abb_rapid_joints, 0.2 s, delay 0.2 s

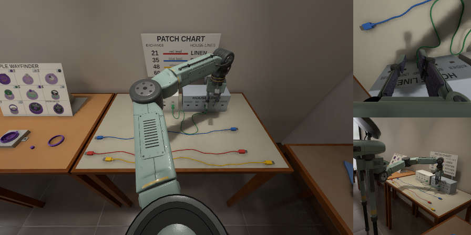R joints -21 101 86 77 -100 -96 -47, 793 -189 104, 0 0 -100, 18 98 0, 30. Torso joints 618. Base. Head 0 45. Camera 238 0 551, 71 0 -70, 0 -100 0
MoveAbsJ [-20.7,100.9,86.4,76.9,-99.6,-95.8,-46.7], vmax, fine, tool0;
g_MoveTo 30.0;
Set_torso [618.4];
Set_base [0.0,0.0,0.0];
Set_head [0.1,44.6];

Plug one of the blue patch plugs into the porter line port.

MoveAbsJ [-17.3,100.3,84.8,82.8,-99.5,-96.4,-21.3], vmax, fine, tool0;
